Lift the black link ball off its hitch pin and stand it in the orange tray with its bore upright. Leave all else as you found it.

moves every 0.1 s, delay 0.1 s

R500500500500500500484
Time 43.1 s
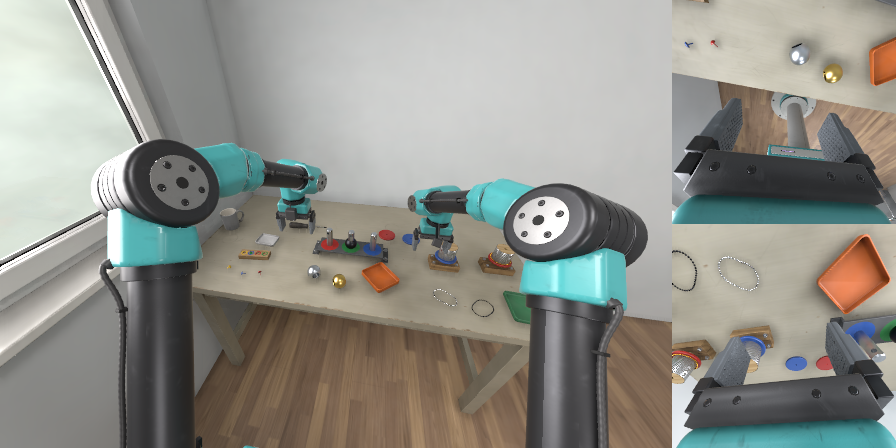C536 R583635402500600500401500515094 L466615405500600501599500485094

R496501501500499500500
R489502503501497500500
R481503506503490499500
R475504508505480497500
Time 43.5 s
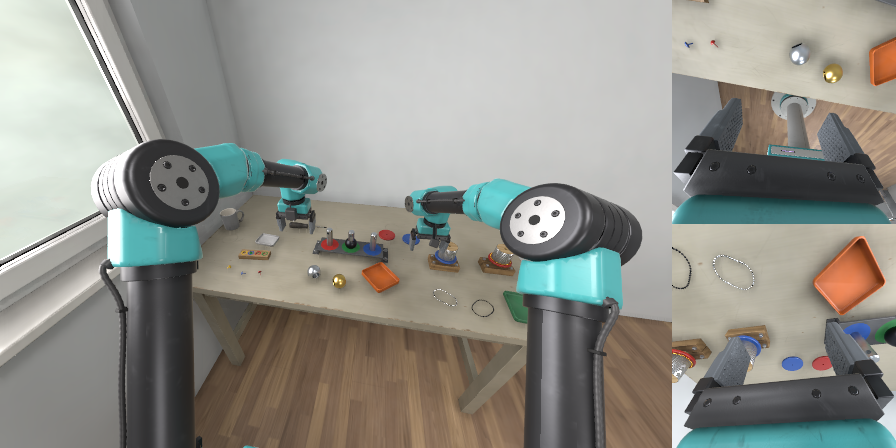C536 R579636403501600502400500508092 L466615405500600501599500485094

R471504510508472496500
R471504511509466494500
R471504510509463492500
R471505510509463491500
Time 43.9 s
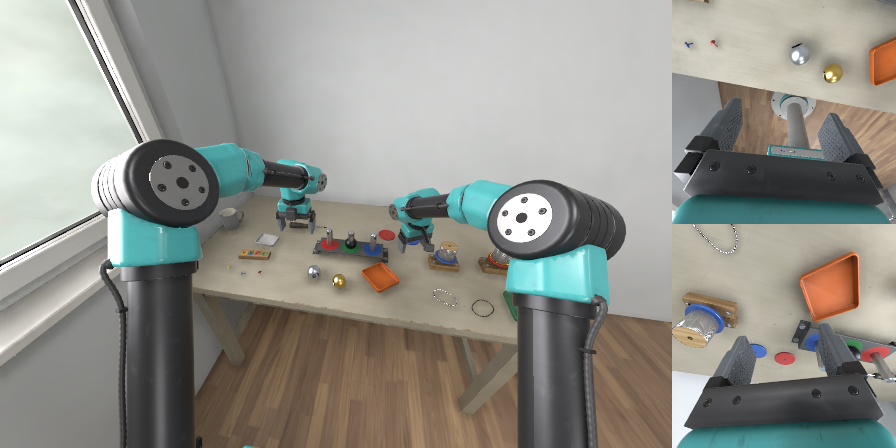C536 R566638408505599515408511461078 L466615405500600501599500485094

R472505511509464490500
R471505512508463488500
R471505512507464487500
R471505512507465486500
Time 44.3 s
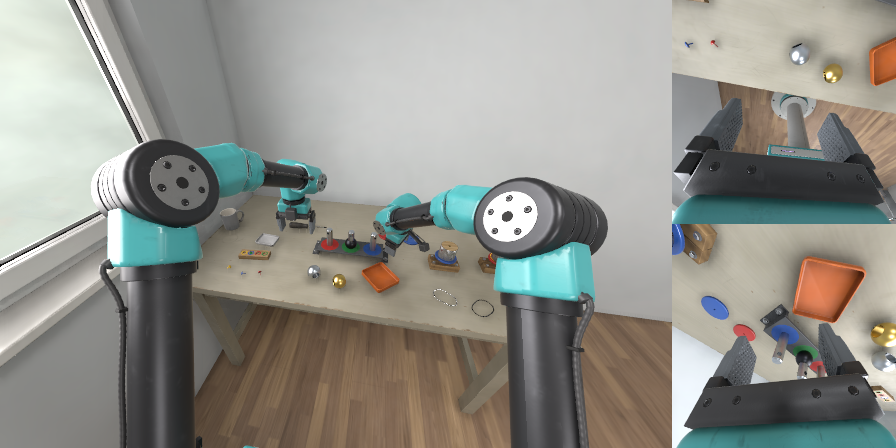C536 R554640413509595531445531422078 L466615405500600501599500485094

R472505512507466484500
R471505513507466482500
R471506513507466481500
R472506513506467481500
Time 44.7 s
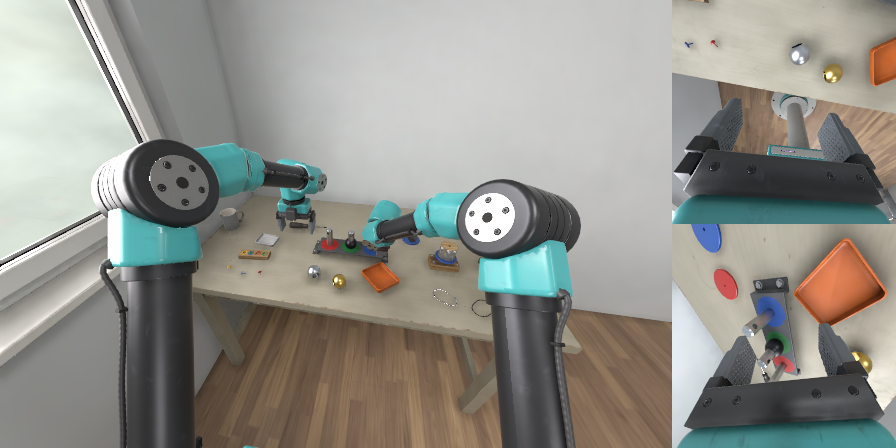C536 R541642418514588546500546411078 L466615405500600501599500485094

R472506514506468479500
R472506515505470477500
R472507515505471476500
R472508516505471475500
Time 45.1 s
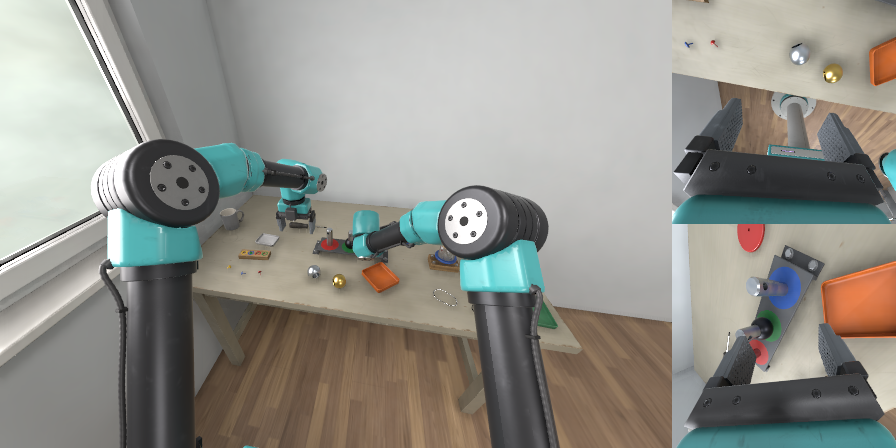C536 R528645424517578559555542428078 L466615405500600501599500485094

R474509516504472474500
R475511517504473473500
R477513519504475474500
R480515520503479477500
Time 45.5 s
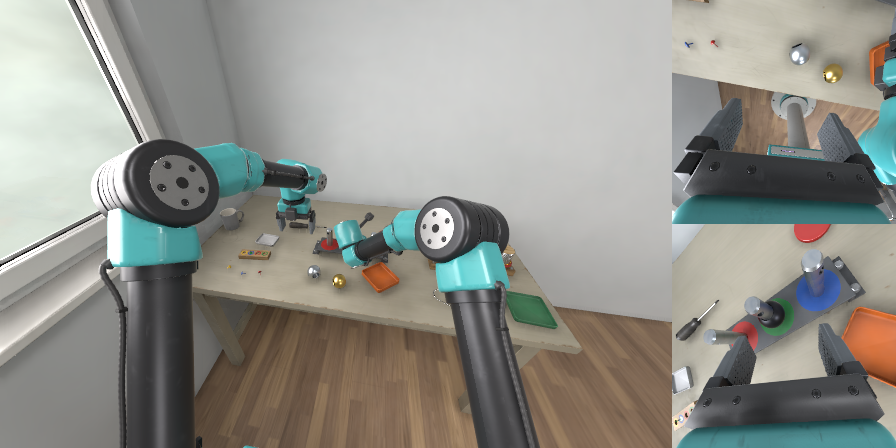C536 R517650432520567571591515460078 L466615405500600501599500485094

R487515519502486483500
R493514515501493491500
R499509509501498497500
R500504504
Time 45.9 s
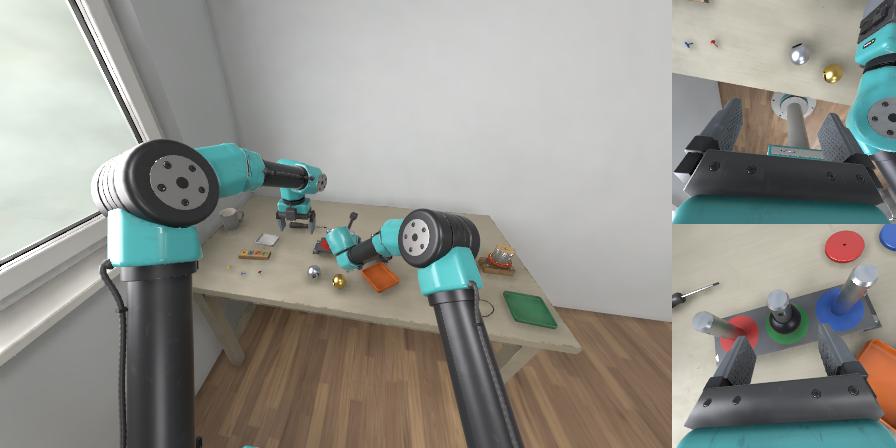C536 R513655438521562575596500473078 L466615405500600501599500485094

hold
R500499500500500500500
hold
hold
R501503503
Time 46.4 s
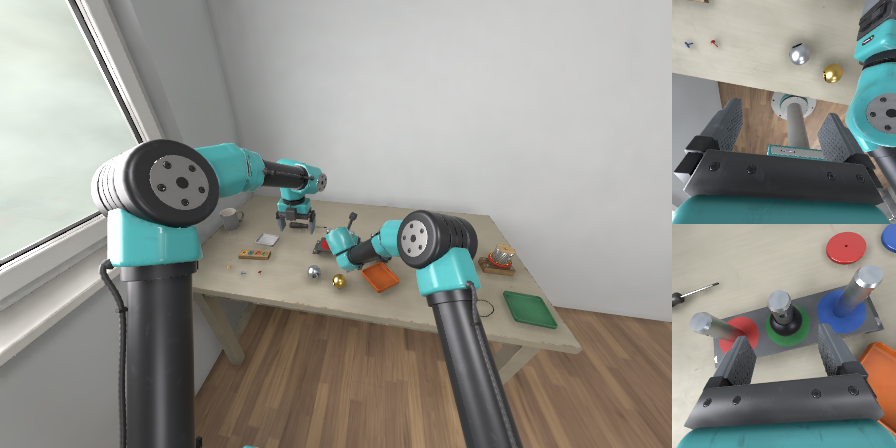C536 R514655438521562575596500473078 L466615405500600501599500485094

R502507507
R504512512
R506516517
R506519518
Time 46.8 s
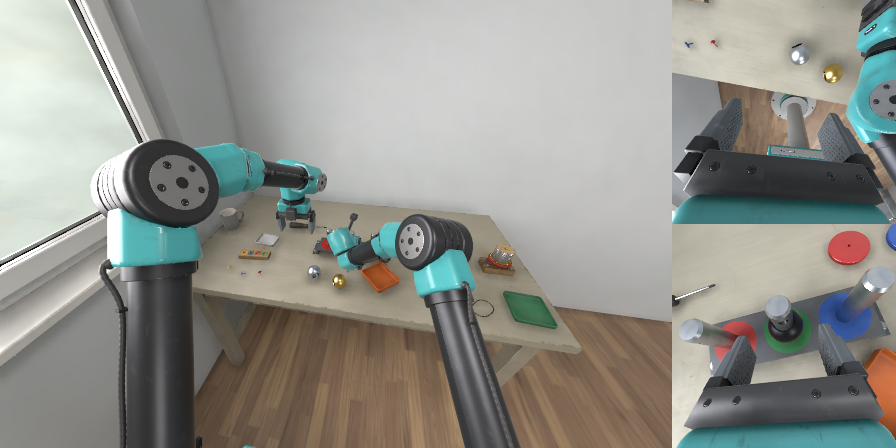C536 R515660443521562575596500473078 L466615405500600501599500485094

R505517517
R505514515
R504512513
R502509510
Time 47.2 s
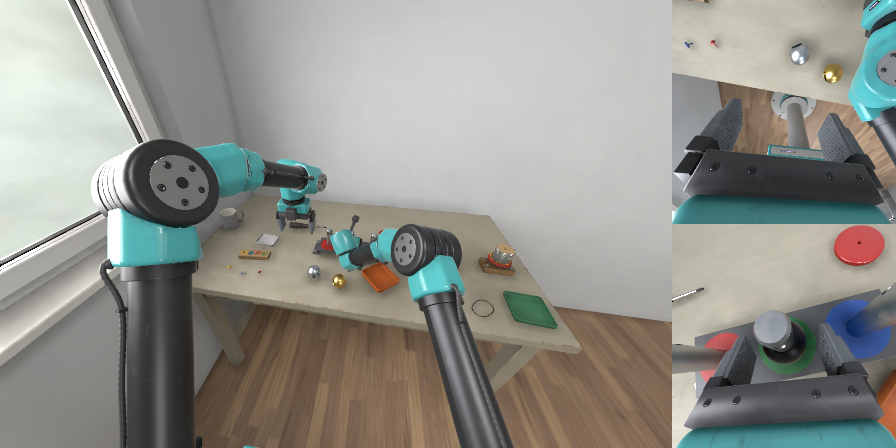C536 R517666450521562575596500473078 L466615405500600501599500485094

R501507507
R501504504
R501502502
hold
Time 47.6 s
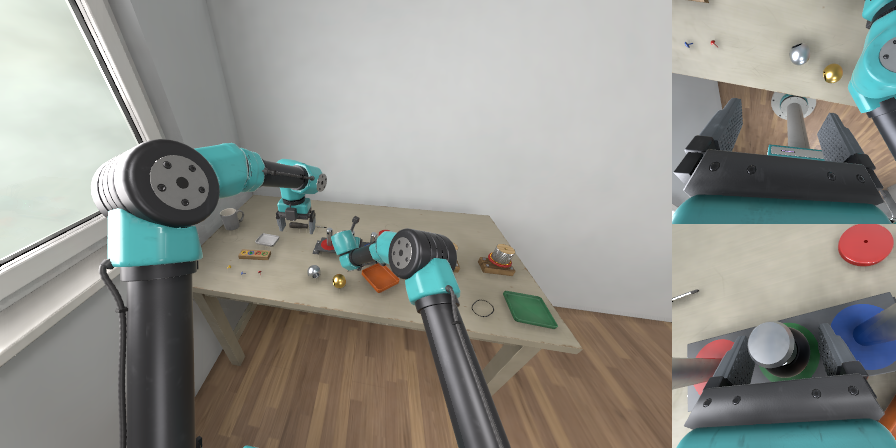C536 R518669452521562575596500473078 L466615405500600501599500485094

hold
R500500500500500500460
R500500500500500500460
R500500500500500500460
R500500500500500500460
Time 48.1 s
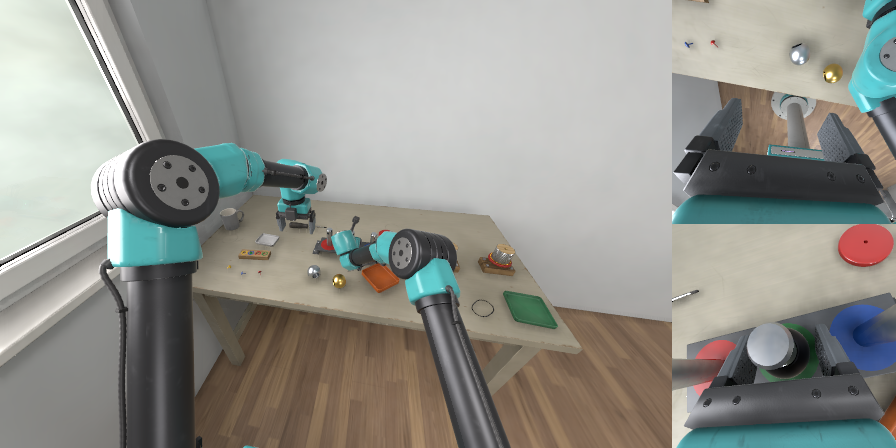C536 R518669452521562575596500473061 L466615405500600501599500485094

R500500500500500500460
R500500500500500500490
R500500500500500500490
R500495500500500500490
R500487500
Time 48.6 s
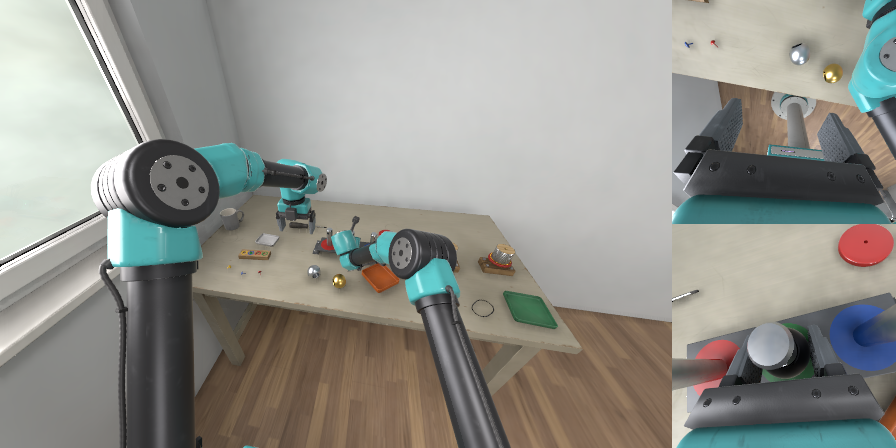C536 R518669452521562575596500473055 L466615405500600501599500485094

R500477500
R500470500
R500465500
R500464500
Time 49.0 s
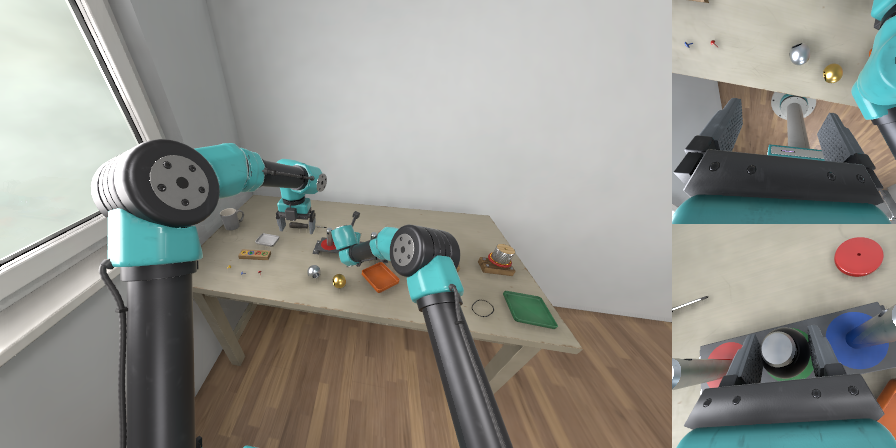C536 R518661452521562575596500473055 L466615405500600501599500485094

R500466500
R500466500
R502468496
R506473490
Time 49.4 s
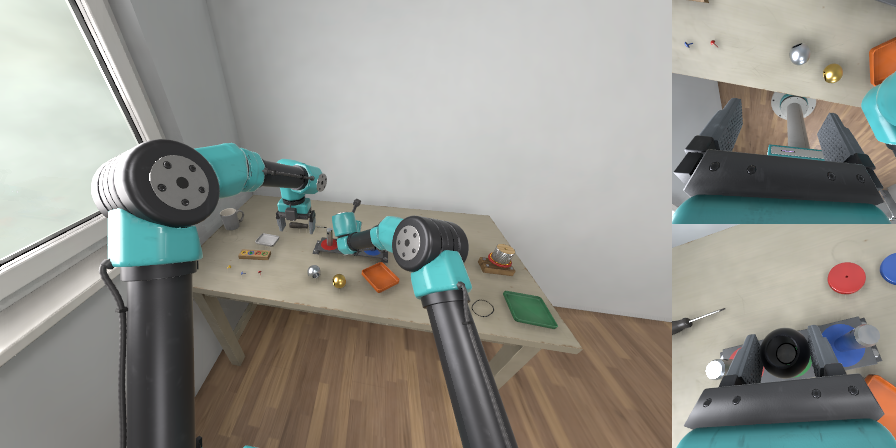C536 R518644452521562575596500473055 L466615405500600501599500485094

R514481480500502500500
R522492469500504500500
R528503461500505500500
R531510457500506500500
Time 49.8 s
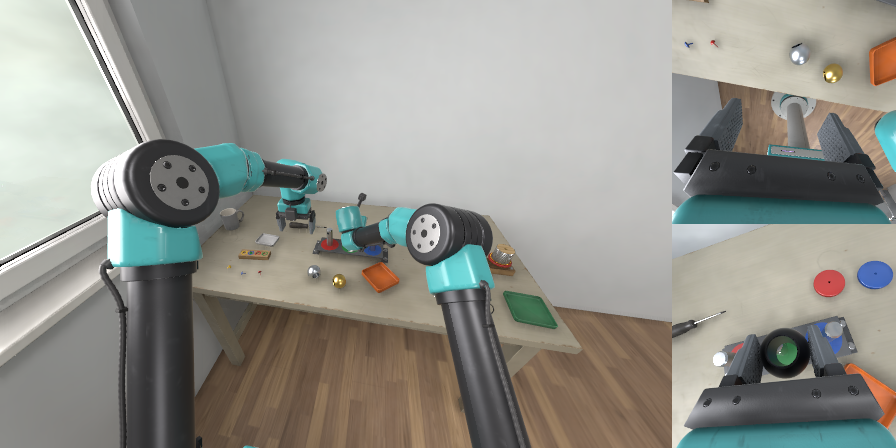C536 R525638442524562575595500470055 L466615405500600501599500485094

R531515456500507500500
R531520456500507500500
R529526458500507500500
R527533462499508500500
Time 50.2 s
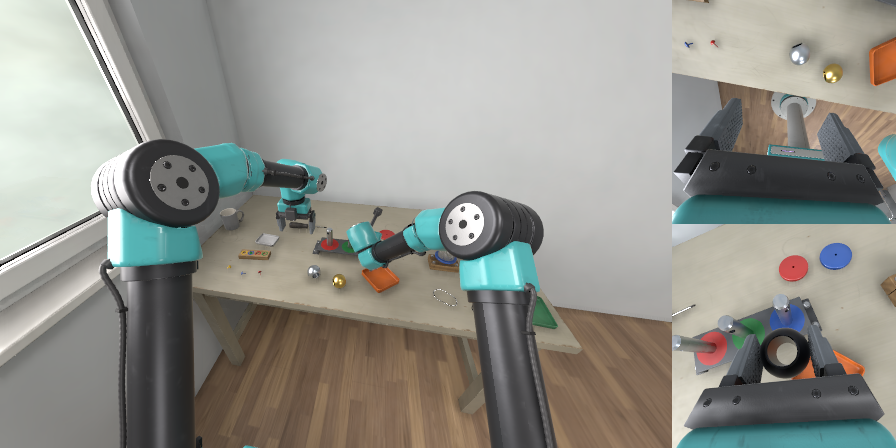C536 R537644425530562573592500462055 L466615405500600501599500485094

R521540470499507500500
R514544480500505500500
R508541488
R503529495500501500500
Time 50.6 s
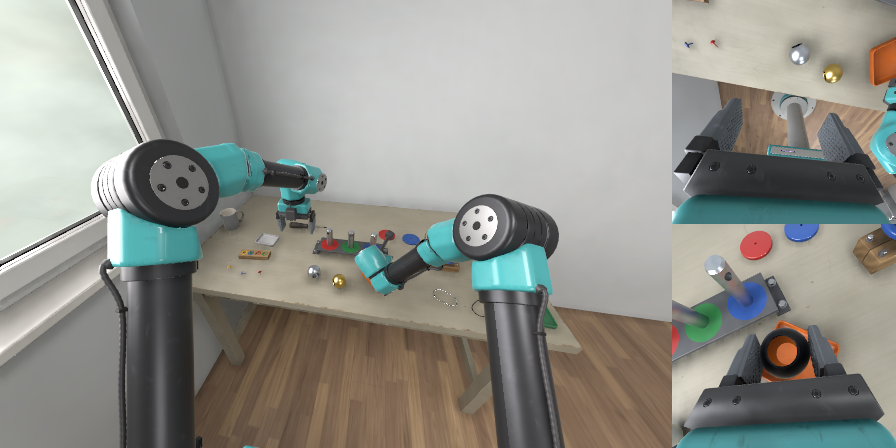C536 R546663412537562569588500453055 L466615405500600501599500485094

R501517498
hold
R500500500
hold
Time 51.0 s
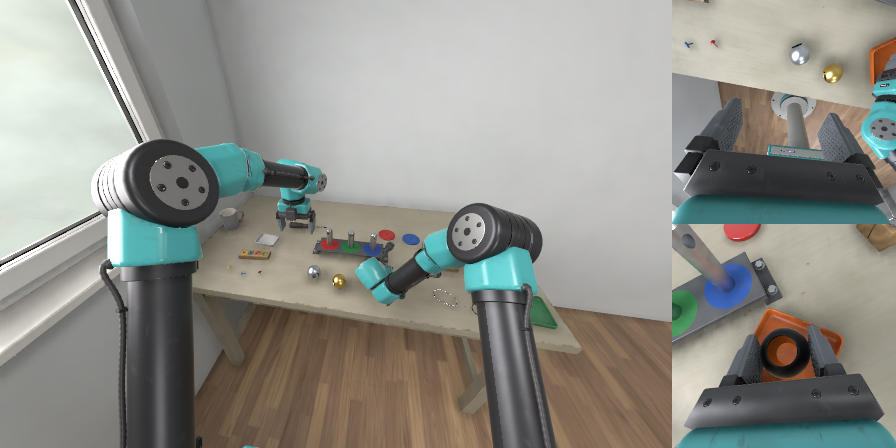C536 R547669411537562569588500452055 L466615405500600501599500485094

hold
R500500500
R500503500
R500504499
R499504499
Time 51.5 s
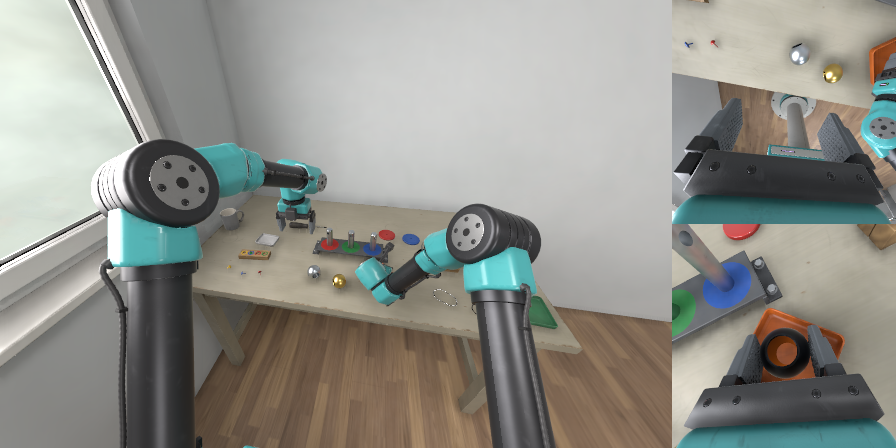C536 R547670411537562569588500452055 L466615405500600501599500485094

R499505500
R500505500
R500505500
R500504500
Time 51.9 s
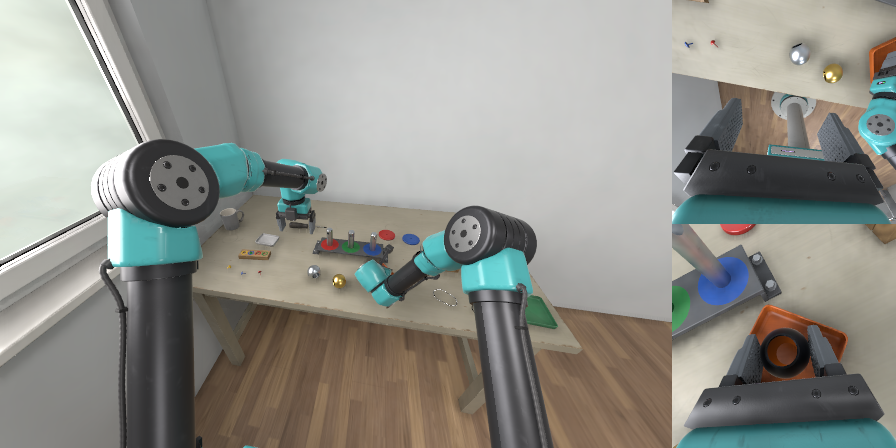C536 R547673411537562569588500452055 L466615405500600501599500485094

R500504500
R500504500
R500504500
R500503499
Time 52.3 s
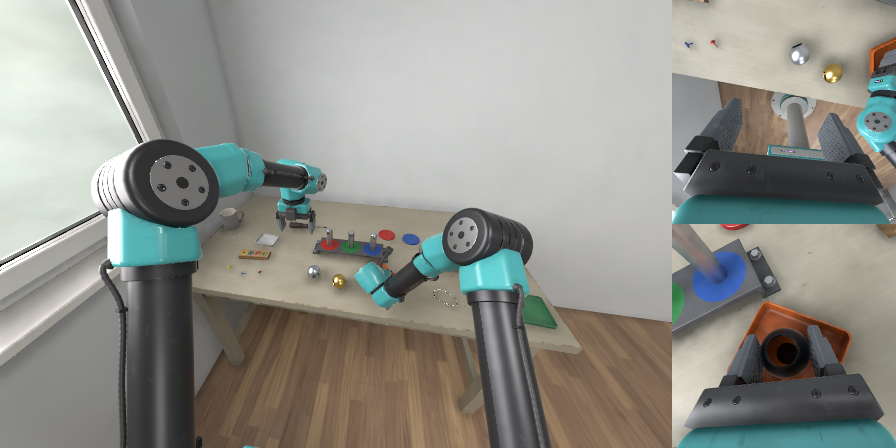C536 R547675411537562569588500452055 L466615405500600501599500485094

R500499500
R500499499
hold
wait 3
R500500500500500500512
